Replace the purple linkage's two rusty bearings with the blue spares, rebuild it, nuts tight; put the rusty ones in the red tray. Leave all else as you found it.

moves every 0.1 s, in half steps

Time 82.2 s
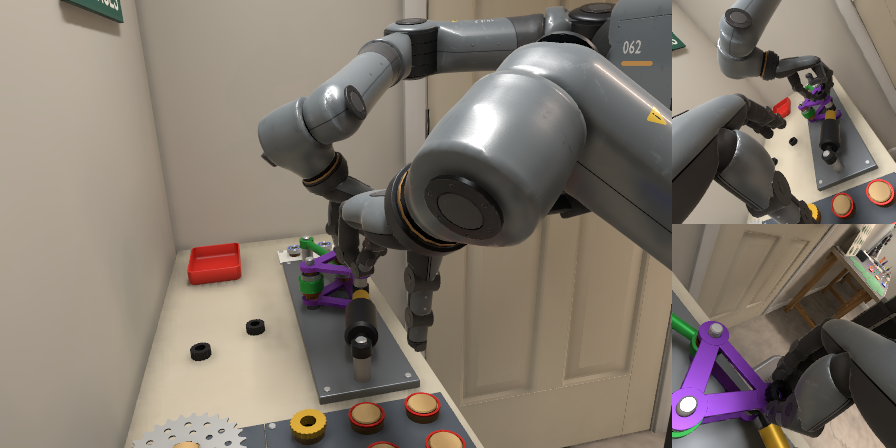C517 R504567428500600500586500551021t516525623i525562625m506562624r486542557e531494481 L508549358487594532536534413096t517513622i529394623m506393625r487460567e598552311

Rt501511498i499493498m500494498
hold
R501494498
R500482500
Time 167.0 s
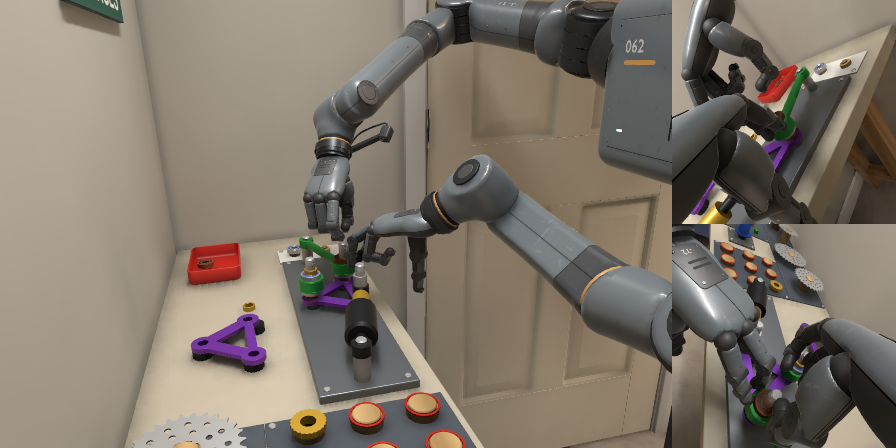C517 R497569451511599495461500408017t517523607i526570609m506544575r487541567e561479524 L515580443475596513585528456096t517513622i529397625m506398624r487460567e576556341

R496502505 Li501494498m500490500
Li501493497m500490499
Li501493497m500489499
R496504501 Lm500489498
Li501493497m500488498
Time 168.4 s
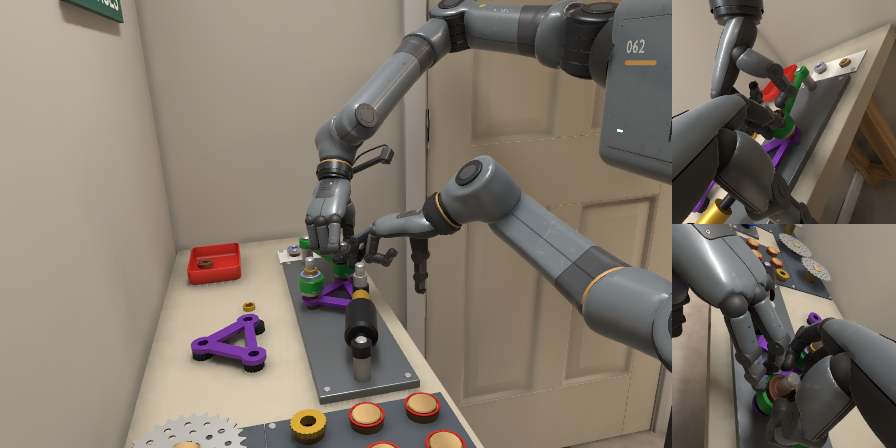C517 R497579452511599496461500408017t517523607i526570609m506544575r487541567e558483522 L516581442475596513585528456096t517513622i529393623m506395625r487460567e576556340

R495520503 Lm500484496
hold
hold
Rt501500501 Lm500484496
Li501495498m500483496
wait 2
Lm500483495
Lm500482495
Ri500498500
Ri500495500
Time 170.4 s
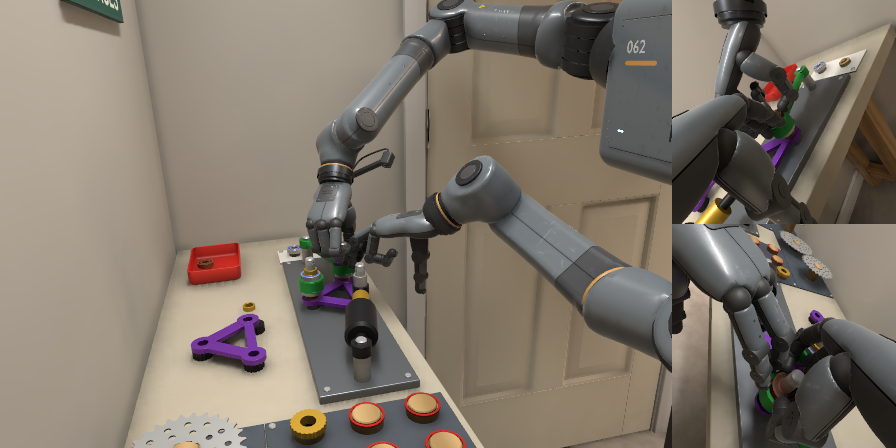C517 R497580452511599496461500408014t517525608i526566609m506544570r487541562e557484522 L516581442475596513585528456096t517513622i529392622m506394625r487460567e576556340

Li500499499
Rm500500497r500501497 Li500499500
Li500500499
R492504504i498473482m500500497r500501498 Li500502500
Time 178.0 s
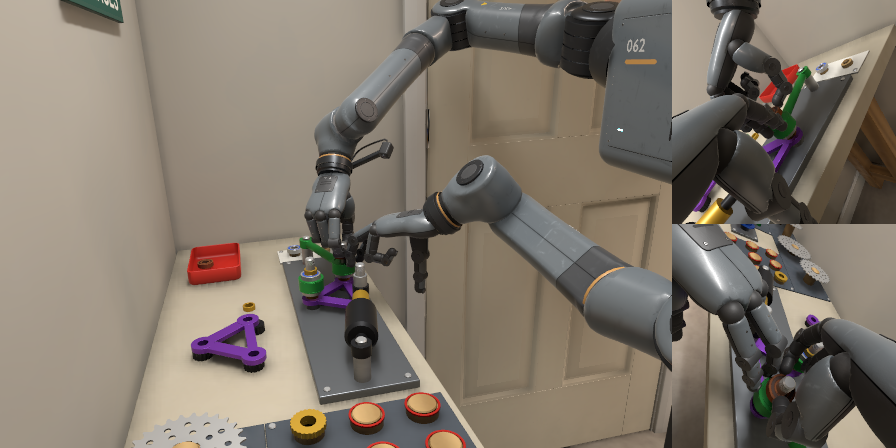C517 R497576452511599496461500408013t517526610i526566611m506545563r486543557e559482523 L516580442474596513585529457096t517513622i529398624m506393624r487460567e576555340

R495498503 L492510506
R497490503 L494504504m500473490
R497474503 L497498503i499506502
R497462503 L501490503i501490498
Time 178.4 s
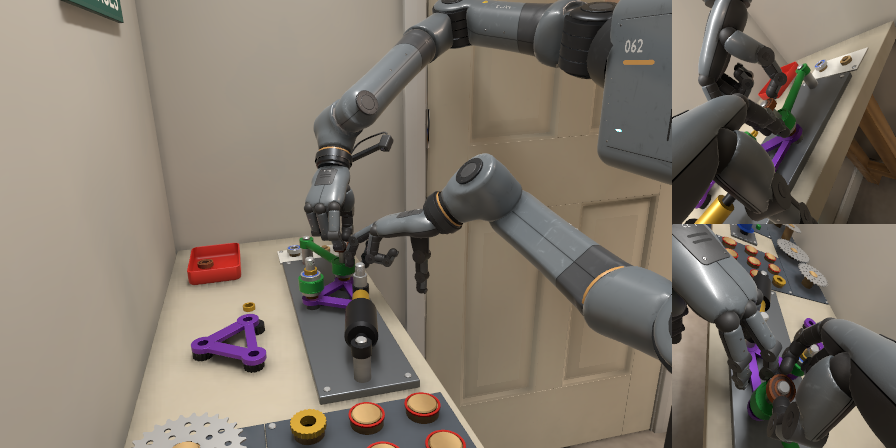C517 R497572452512599496462500408013t516526610i526566611m506545563r486543557e560481523 L516580441476596512586527457096t517513622i528406627m506387623r487460567e576555340

R497460503t505526484i498476484 L508482501i501487497m500479492
R492462506500506500500t506529481i498474481 L513476498i501490497m500495498
R472472520500532500500e514478503 L511466497m500506502
R448478537500562500500t507527483i498475483e518476504 L505456497m500517506
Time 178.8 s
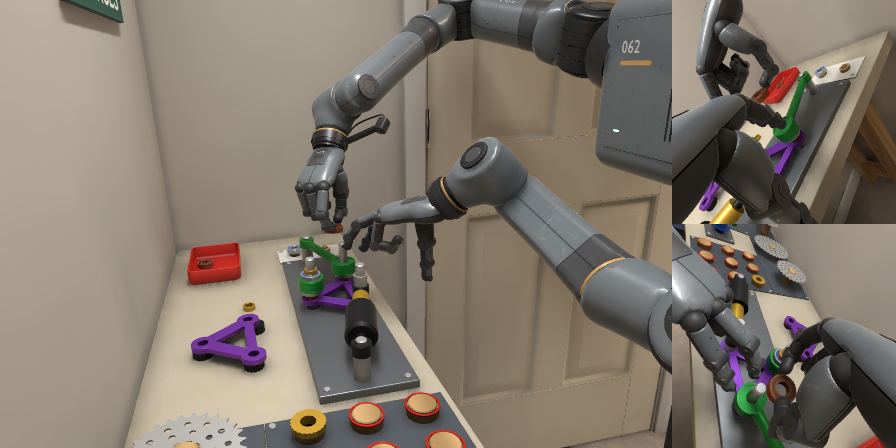C517 R492565455510599494446500416013t516526609i526566611m506545563r486543557e564477525 L518574441477597512586526455096t517513622i529394623m506376619r487460567e575555339

R437482544500574500500t506523486i498478486r500500499e513474500 L500450494m500518506
R439492545500572500500t506525485i498477485e504478495 L496450469500508500500m500514504
R442498540500566500500t506527483i498474483e502498501 L492450442499516502500
R441500539500568500500t507529481i498473481e498522506 L489456420501520503500
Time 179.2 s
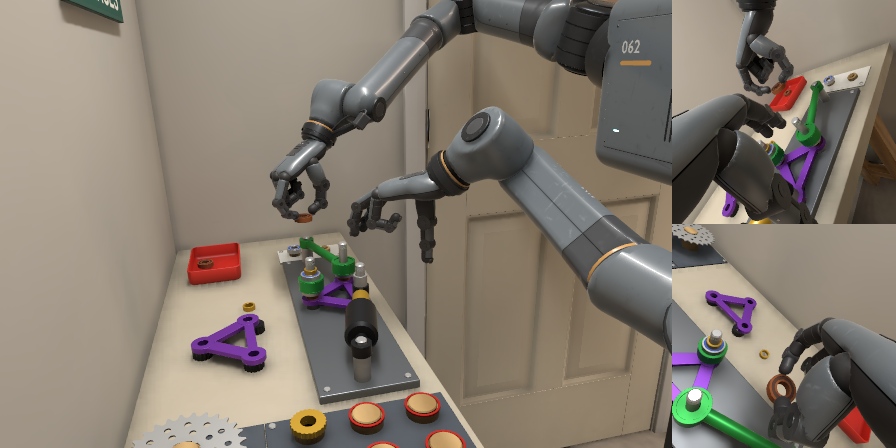C517 R479563464507599489411501454013t516526609i526566611m506545563r486543556e565474524 L517563433477596514581527449096t517513622i529394623m506392624r487460567e574551333

R434500546501576503500r500500501e496530507 L485468398502526501500
R430500551501582503500 L483478385502530501500e542438375
R430500553499584502500 L482480382504530501500e550420375
R429500550501582503500 L480482382504530501500e554404387
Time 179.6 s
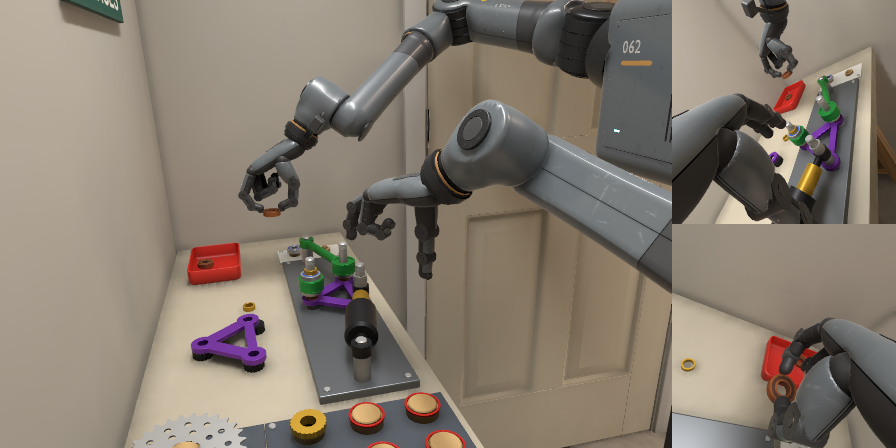C517 R463562475499599487401501514013t516526609i526566611m506545563r486543557e561479523 L514558408479596521568529433096t517513622i529394623m506392624r487460567e583538307

R429502550502582501500 L481482380504530501500e556390403
R432502547502580501500 L483482387504528501500e549378422
R439502543502572501500 L483482398502526501500e539388446
R442502542500568500500 L482482401502524501500e535430470
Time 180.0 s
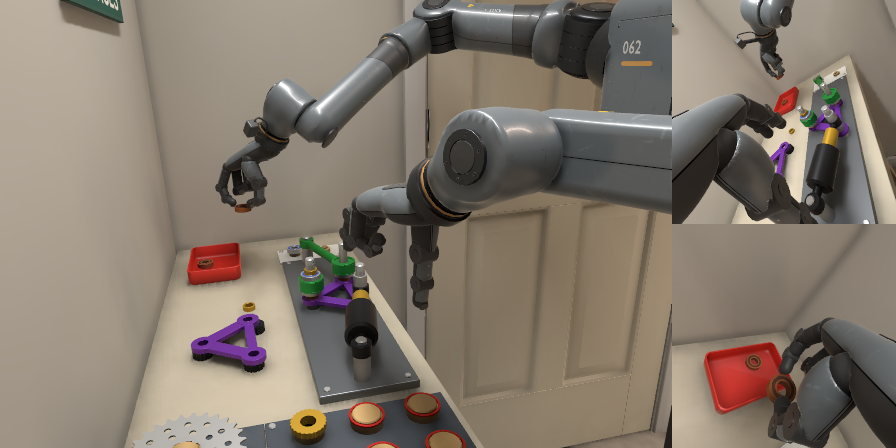C517 R448562484492599490424500565013t516526609i526566611m506545563r486543557e550483514 L510554383482595526552532420096t517513622i529394623m506392624r487460567e594513290

R438506547500572500500 L484482402503524499500e535478484
R437518544503574499500 L486484403504526499500e528502492
R455552527503554499500 L487486418504524499500
R477584511502528501500 L490492440503518499500
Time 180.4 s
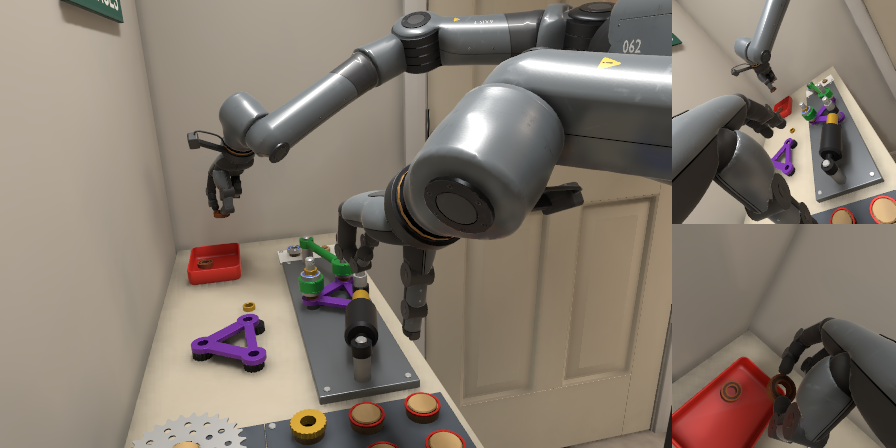C517 R437570491489599494459501591013t516526609i526566611m506545563r486543557e537491498 L507550364485594531538534414096t517513622i529394623m506392624r487460567e600511288

R495584509502512501500 L497496470
R502564507
R503534503t507527483i498474483
Rt507523486i499478486m500500499r500501499
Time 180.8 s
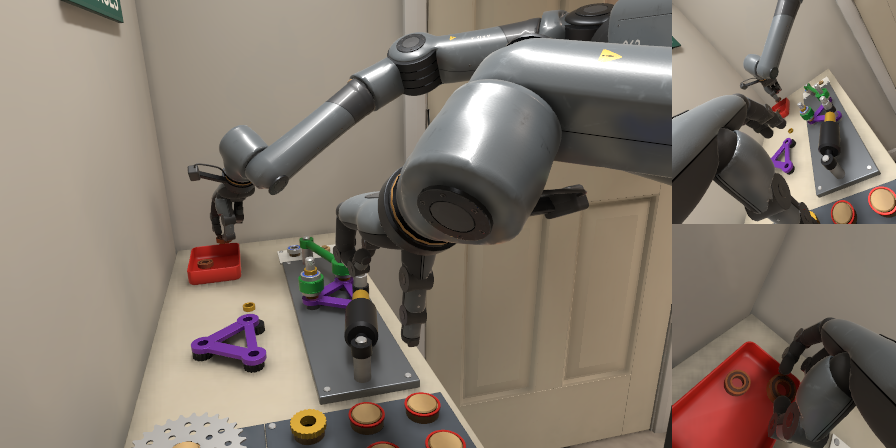C517 R437581493488599495462500593013t516526609i526566611m506545563r486543557e535500493 L507550362487594531536534413096t517513622i529394623m506392624r487460567e600511288

Rt506519489i499482489m500501498r500501498
Rt505515492i499485492
Rt504514492i499486492m500500501
Rt503513493r500500501
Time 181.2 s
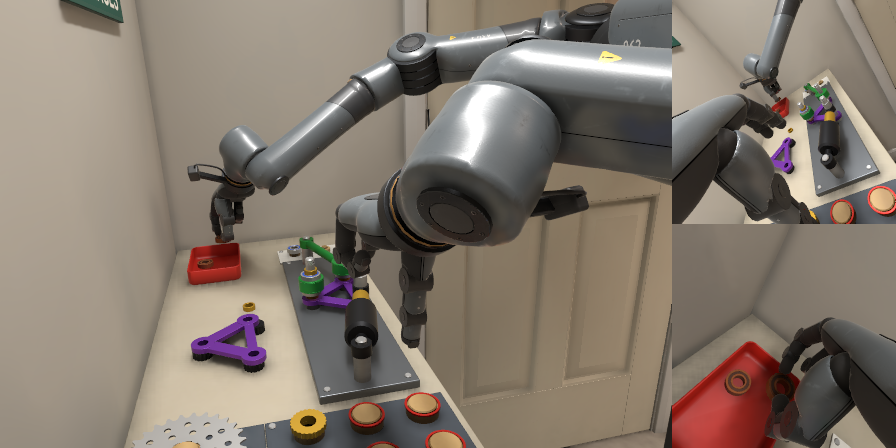C517 R437581492488599495462500593014t519526608i526567611m506546562r486544555e535500493 L507550362487594531536534413096t517513622i529394623m506392624r487460567e600511288

hold
hold
hold
hold
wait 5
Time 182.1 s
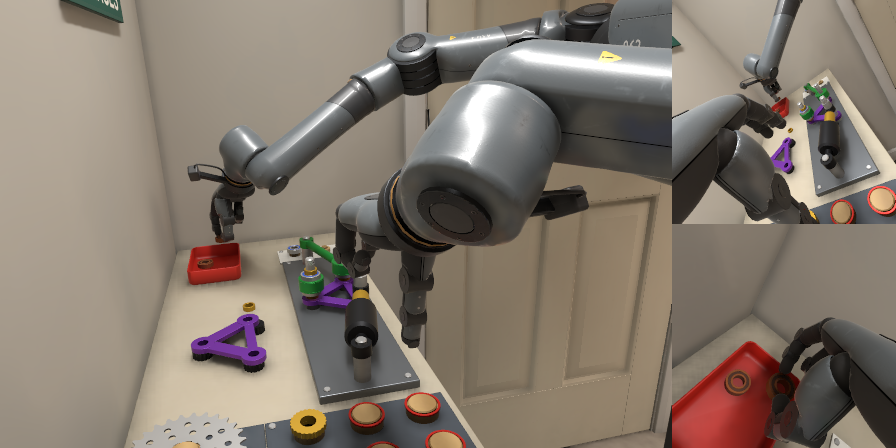C517 R437581492488599495462500593014t519526607i526567611m506545563r486544556e535500493 L507550362487594531536534413096t517513622i529394623m506392624r487460567e600511288

R503518492
R504538487500502500500
R504548487t502513495r500499500
R501544492e496524480
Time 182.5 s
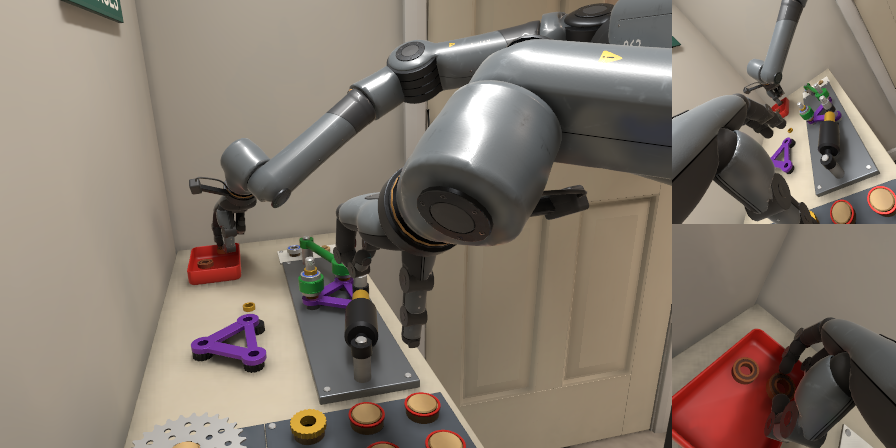C517 R437588490489599495463500593014t519526607i526567611m506545563r486543556e535505491 L507550362487594531536534413096t517513622i529394623m506392624r487460567e600511288

R501536496e496516482
R501522498e497516489
R500510500e498508493
Re499502497
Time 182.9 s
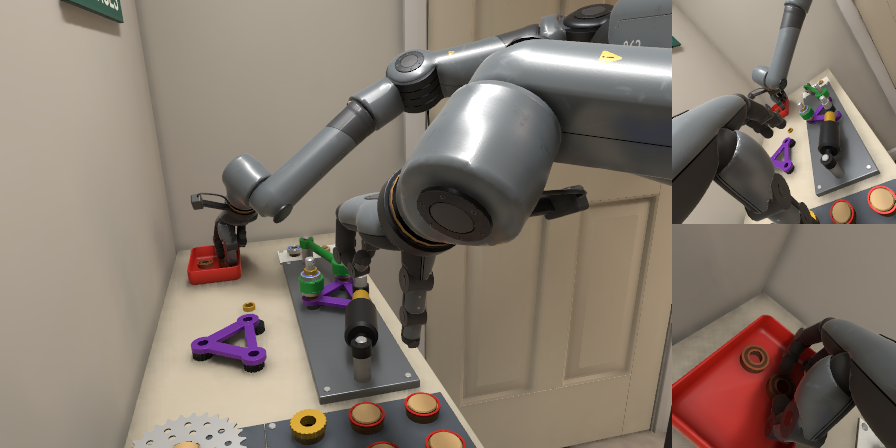C517 R437593490488599496463500593014t518526608i526567610m506545563r486543556e534508488 L507550362487594531536534413096t517513622i529394623m506392624r487460567e600511288

hold
hold
hold
hold
Rt501510496i499489494
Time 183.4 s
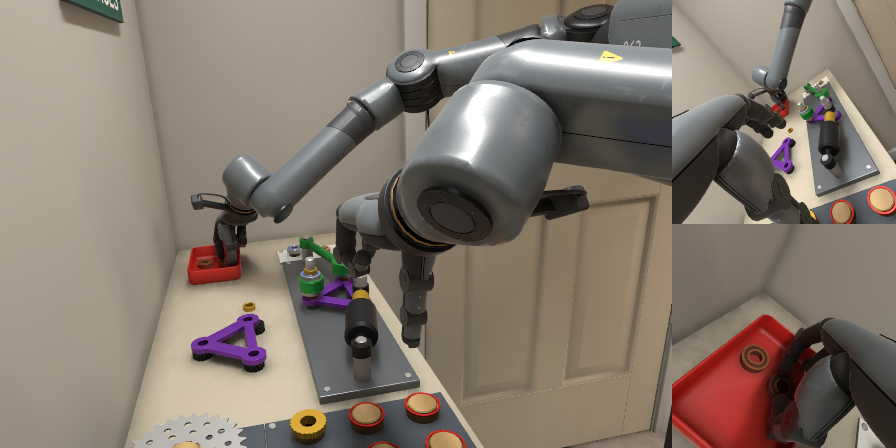C517 R438593490488599496463500593014t518525608i526567610m506545563r486543556e534508488 L507550362487594531536534413096t517513622i529394623m506392624r487460567e600512288

R500500500t500503499i499496498
R500498500t500499500i500501500
R500492500t500498500i500502500
R500466500t500498500i500503500
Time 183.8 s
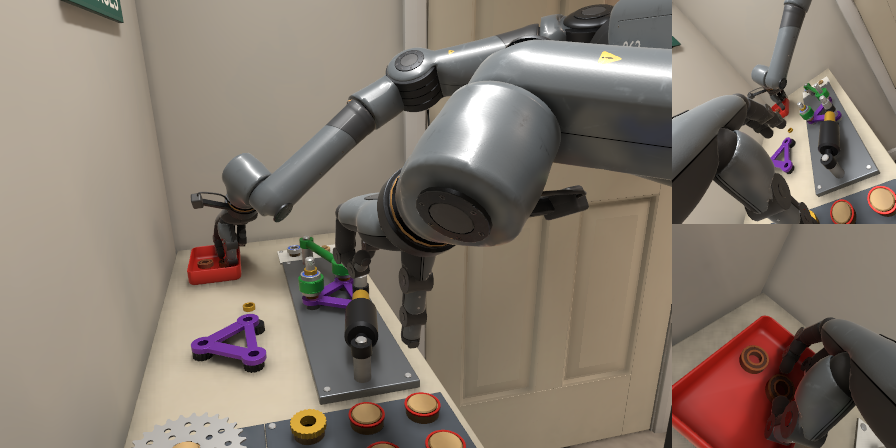C517 R438592490489599496463500593016t518524608i526568610m506545563r486543556e534507488 L507550362487594531536534413096t517513622i529394623m506392624r487460567e600512288

R500436500t500495500i501506500m500499503r500499503
R502410501i501505499m500500506r500499505
R502398501m500500507r500499505
R500414500t499499500m500500506r500499506e509446518
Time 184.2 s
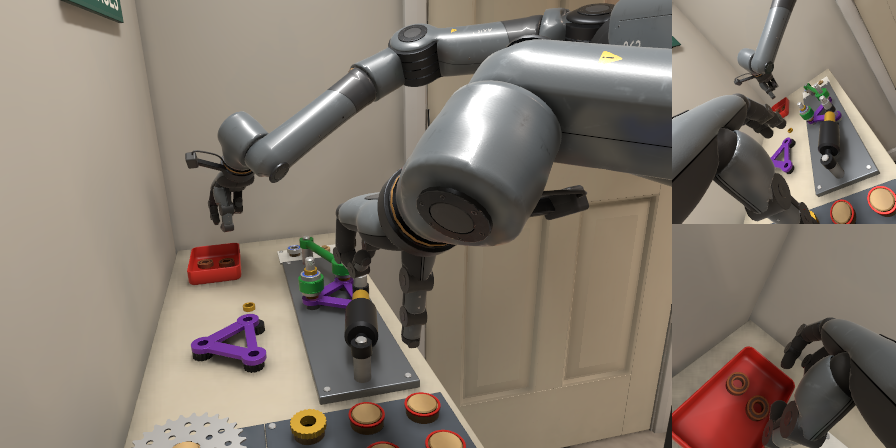C517 R437572490488599495463500593023t518520608i526573609m506545569r487541561e536497495 L507550362487594531536534413096t517513622i529394623m506392624r487460567e600512288

R506442502499496497500m500499505r500499505
R528464509501476498500m500499504r500499504
R551476517500454500500
R566482524500442500500m500500502r500500501
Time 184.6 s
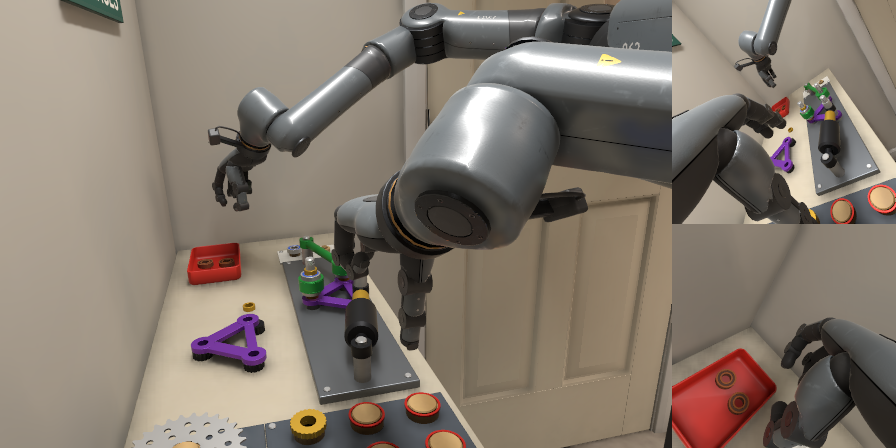C517 R445565492490599493442500582023t517520608i526574609m506544574r487540566e543487506 L507550361487594531536534413096t517513622i529394623m506392624r487460567e600512288

R572484524498440499500
R577492521498434499500
R581500523500426500500e598474573
R582516525498424499500
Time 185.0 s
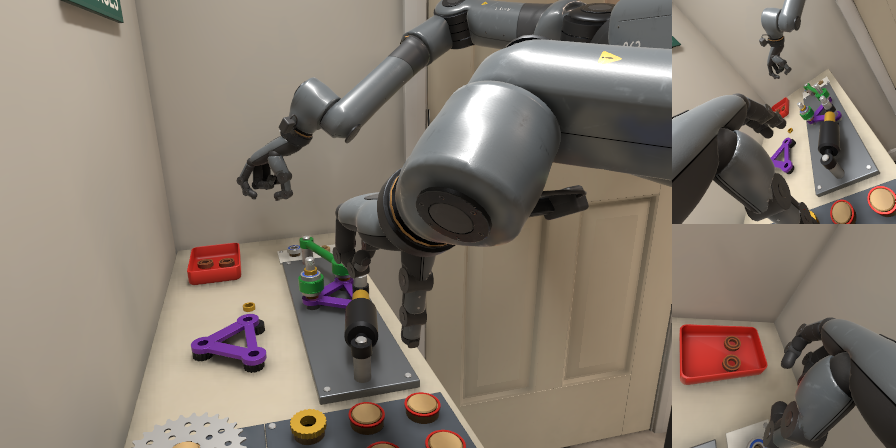C517 R462563497495599490409500542023t517520608i526574609m506544575r487540566e562481525 L507550362487594531536534413096t517513622i529394623m506392624r487460567e600512288

R578534524498430499500
R549566516498458499500
R516590508498484499500
R500586500
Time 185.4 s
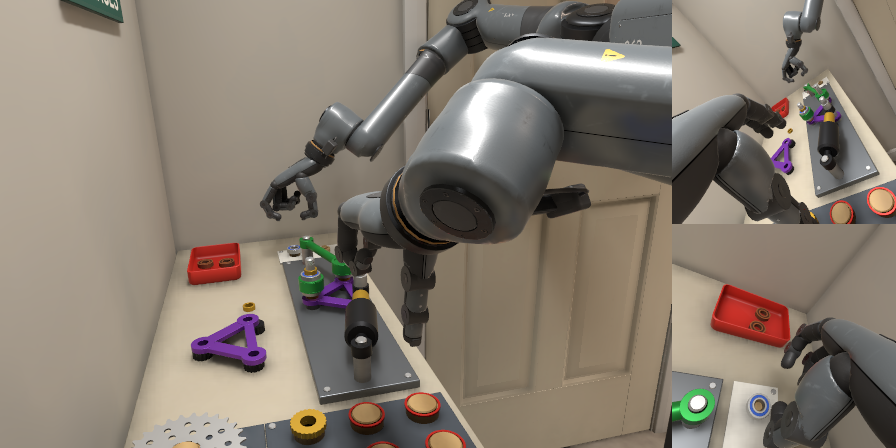C517 R471578500498599488401500517023t517520608i526574609m506544575r487540566e570483530 L507550362487594531536534413096t517513622i529394623m506392624r487460567e600511288

R498562499500500500500
R500530500
R502508501
hold
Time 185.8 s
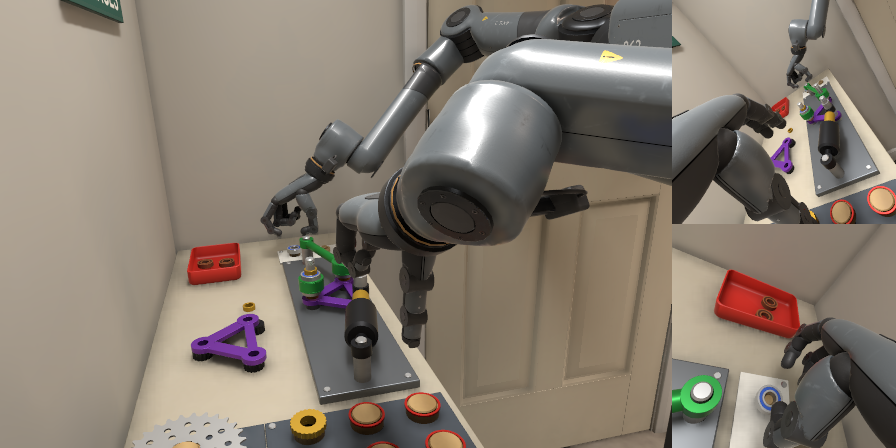C517 R471584500498599488401500517023t517520608i526574609m506544575r487540566e567488529 L507550362487594531536534413096t517513622i529394623m506392624r487460567e600511288

hold
hold
hold
hold
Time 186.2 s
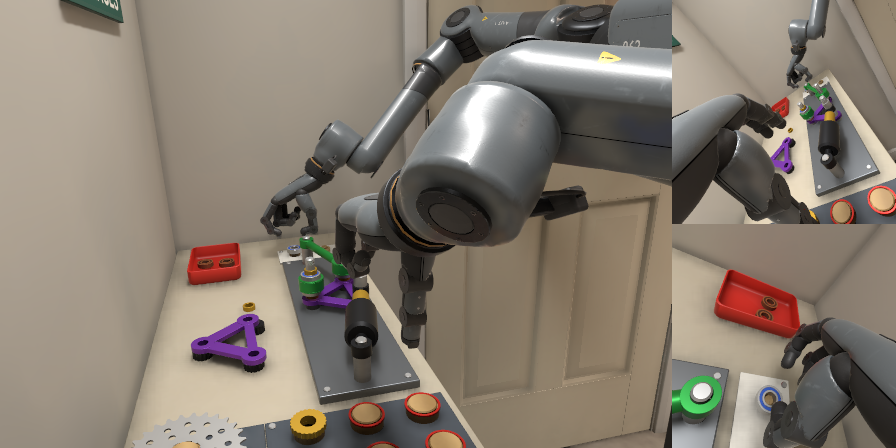C517 R471584500498599488401500517023t517520608i526574609m506544575r487540566e567488529 L507550362487594531536534413096t517513622i529394623m506392624r487460567e600511288

R499498502
hold
hold
hold
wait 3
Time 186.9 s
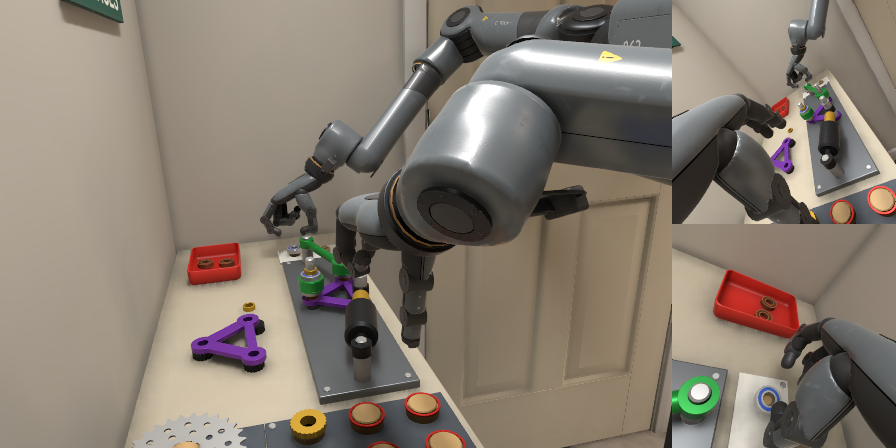C517 R471584500498599488401500517023t517520608i526574609m506544575r487540566e567488529 L507550362487594531536534413096t517513622i529394623m506392624r487460567e600511288

hold
hold
R504516501
R506534500
R504536501
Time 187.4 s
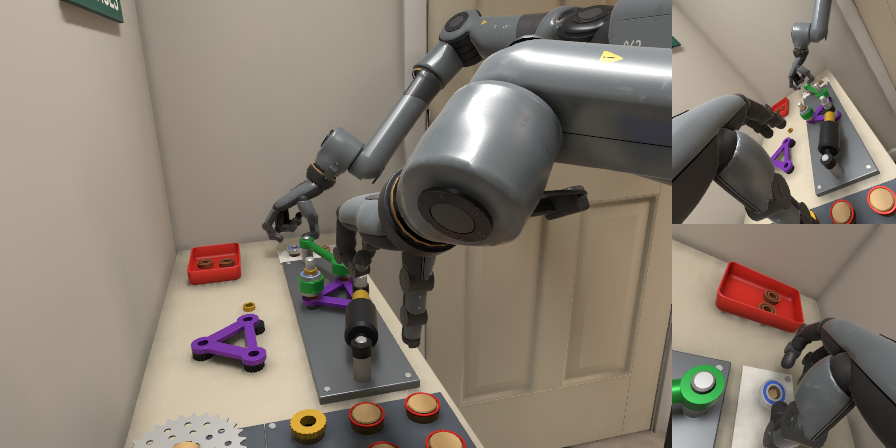C517 R471589500498599488401500517023t517520608i526574609m506544575r487540566e567490529 L507550362487594531536534413096t517513622i529394623m506392624r487460567e600511288

R500528500
R500514500
hold
R500500500
hold
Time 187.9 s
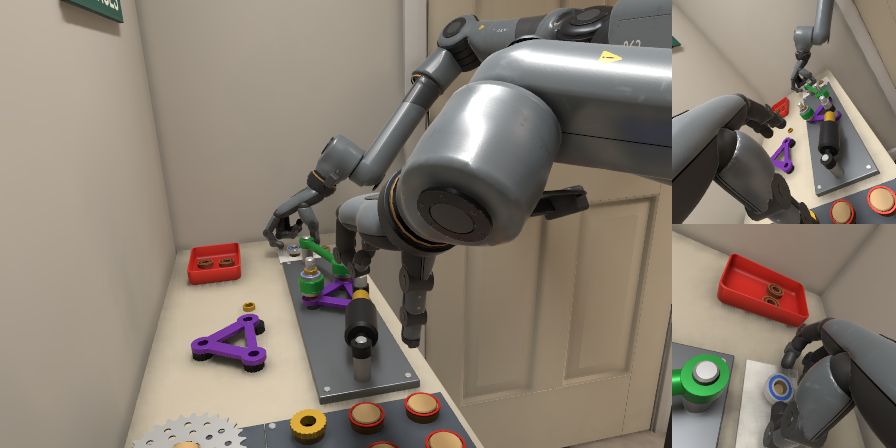C517 R471592500498599488401500517023t517520608i526574609m506544575r487540566e566492529 L507550362487594531536534413096t517513622i529394623m506392624r487460567e600511288

hold
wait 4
Rt500504500i499496500
Rt500505500i499495500
Ri499495500
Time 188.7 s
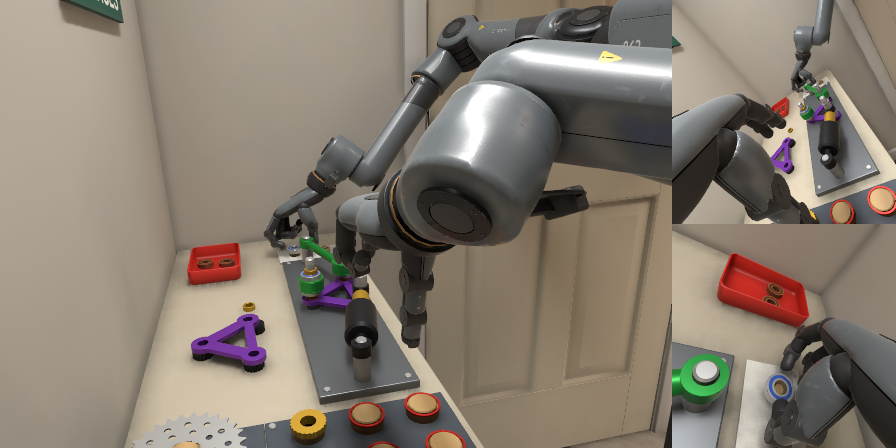C517 R471592500498599488401500517017t517523608i526570609m506544575r487540566e566492529 L507550362487594531536534413096t517513622i529394623m506392624r487460567e600511288

Ri499495500
Ri499495500
Rt500499500i499495500
Rt501502499i500496498m500500499
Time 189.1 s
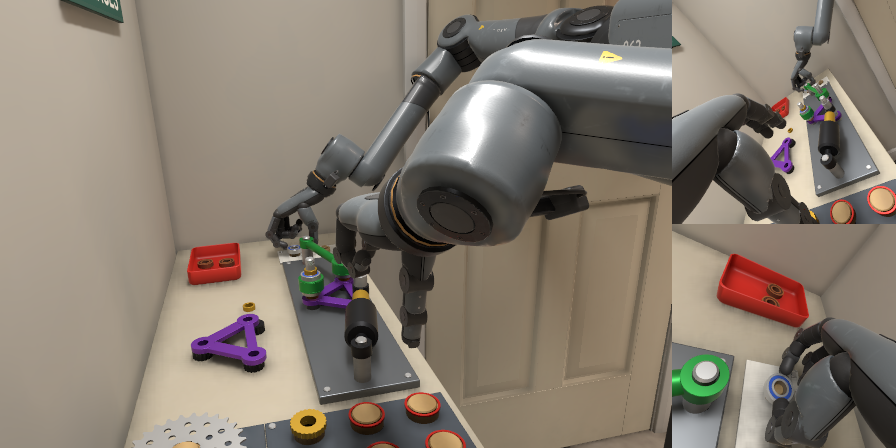C517 R471592500498599488401500517015t517523608i526565610m506544575r487540566e566492529 L507550362487594531536534413096t517513622i529394623m506392624r487460567e600511288

Rm500500498r500500499
Rt501506498i500495497r500500498
Rm500500498
Rt500506498i499492497m500500498r500500498
hold
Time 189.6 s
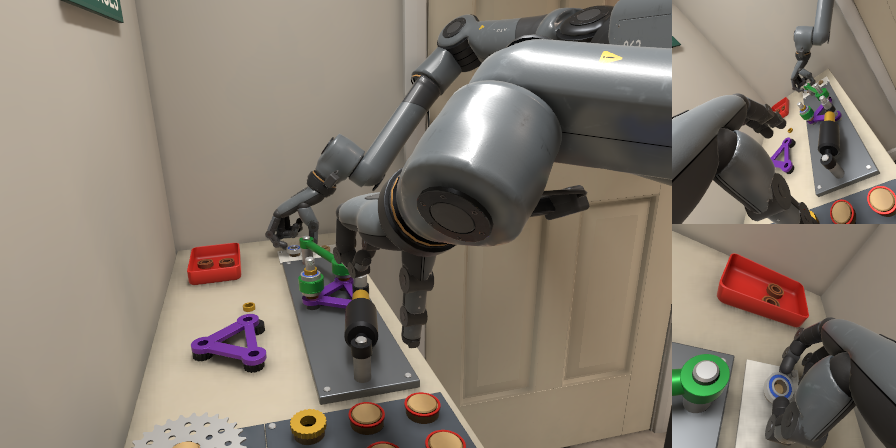C517 R471592500498599488401500517014t517524608i526566609m506544572r487540564e566492529 L507550362487594531536534413096t517513622i529394623m506392624r487460567e600511288

hold
Rt501508497i499491496m500500499r500500499
hold
R502502501t501509497i499490496m500500499
Ri499489495m500500499
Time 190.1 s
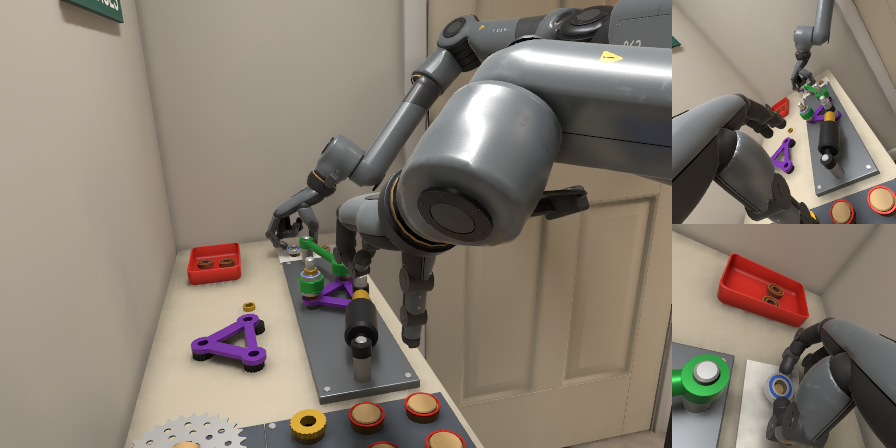C517 R471592500498599488401500517014t517525608i526566610m506544571r487540563e566492529 L507550362487594531536534413096t517513622i529394623m506392624r487460567e600511288

Rt502510496r500501499
Rt502511496i499488494m500500499
R500502500
Rt502512495i499486493m500500499r500500499
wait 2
Rt503514495i499485493m500500499
hold
Rt503515494i499484492r500500499
R500500500
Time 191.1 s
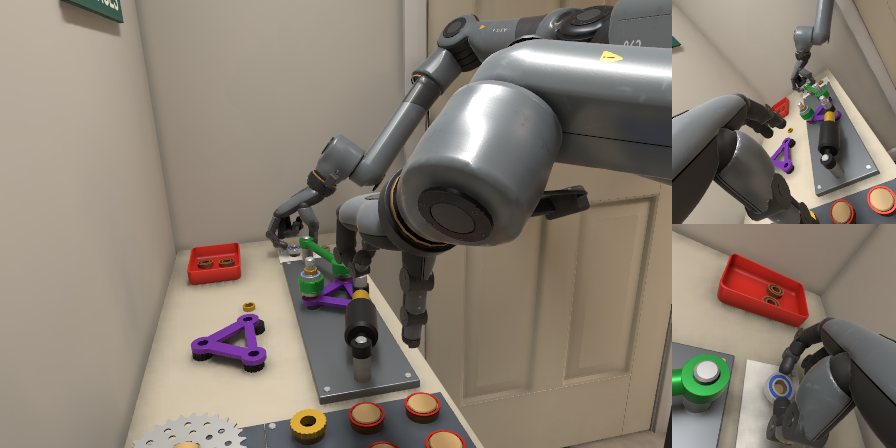C517 R471592500498599488401500517014t516525608i526566610m506544568r487541561e566492529 L507550362487594531536534413096t517513622i529394623m506392624r487460567e600511288

R500476500t503516493i499483490m500500499e503476499
R500444500
R501410498t503518493i498482490
R503398497
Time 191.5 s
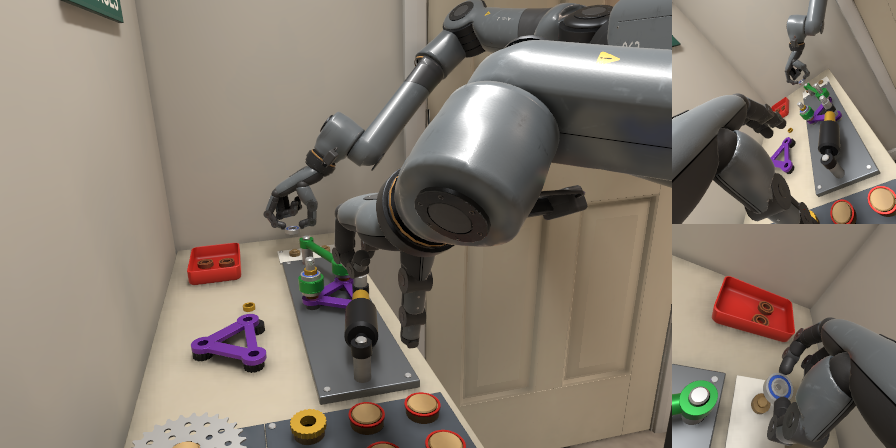C517 R471578500498599488401500517014t516525608i526565610m506544567r487541560e569485529 L507550362487594531536534413096t517513622i529394623m506392624r487460567e600512288

R503422499t504519491i498481489r500500499
R505458491500498500500
R537478428500484500500t505520491i499480489m500500499
R571482357500466500500
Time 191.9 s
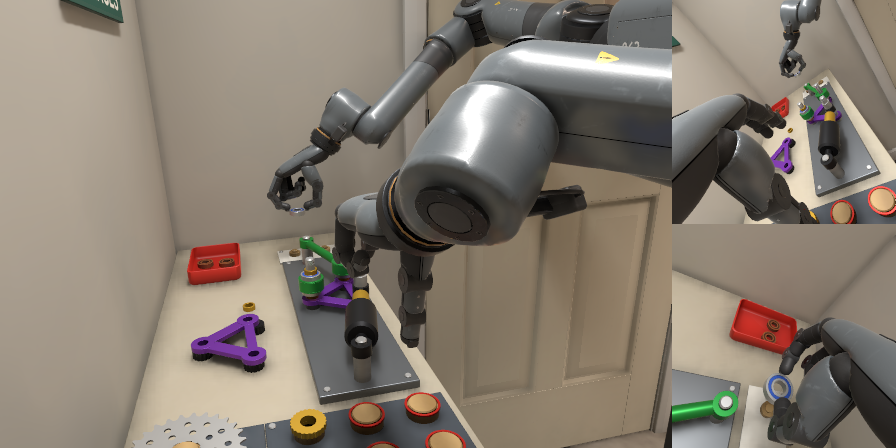C517 R477568490499599488400500508014t516525609i526565610m506544567r487541559e574480531 L507550362487594531536534413096t517513622i529394623m506392624r487460567e600512288

R578488347501464498500t505521490i498479488r500501499
R565496374500472500500e487496494
R554504394500476500500t505523489i498478487m500500499
R546506406498478499500
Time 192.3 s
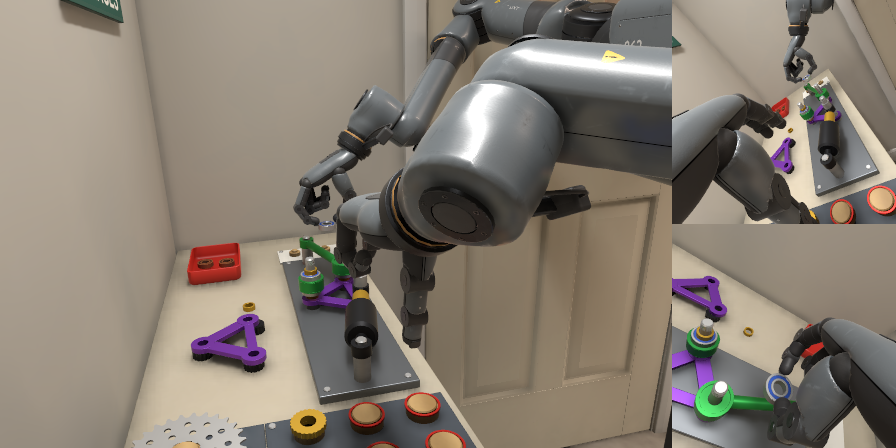C517 R492567462501599488401500487013t516525609i526565610m506544566r487542559e573479530 L507550362487594531536534413096t517513622i529394623m506392624r487460567e600511288

R537506426499482497500t505524488i498478485
R528502446500486500500
R516500470t506525487i498477484
R508500490498498499500
